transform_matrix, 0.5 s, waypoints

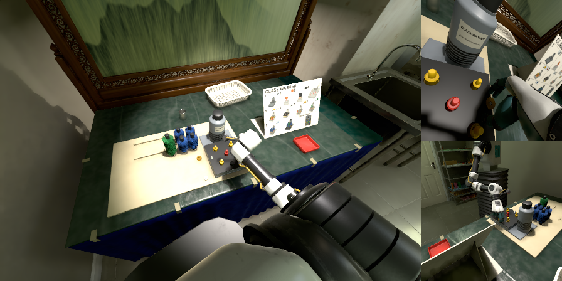R 419 -460 67, 0 0 -100, 76 -65 0, 46, tips 15 17 124, 25 78 125, 6 78 125, -10 41 61, -21 39 55. Base. Head -32 49. Camera 63 -46 745, 55 -34 -76, -52 -85 0
matrix: 0.652 0.758 -0.002 0.419 0.758 -0.652 -0.001 -0.460 -0.002 0.000 -1.000 0.067; gripper: 0.046; thumb: 0.015 0.017 0.124; index: 0.025 0.078 0.125; middle: 0.006 0.078 0.125; ring: -0.010 0.041 0.061; little: -0.021 0.039 0.055
base: 0.000 0.000 0.000
head: -0.550 0.851

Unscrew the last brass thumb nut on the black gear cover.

matrix: 0.653 0.758 -0.001 0.429 0.758 -0.653 -0.002 -0.461 -0.002 0.001 -1.000 0.068; gripper: 0.045; thumb: 0.015 0.017 0.125; index: 0.024 0.077 0.125; middle: 0.006 0.076 0.125; ring: -0.010 0.041 0.066; little: -0.022 0.039 0.059
head: -0.548 0.850
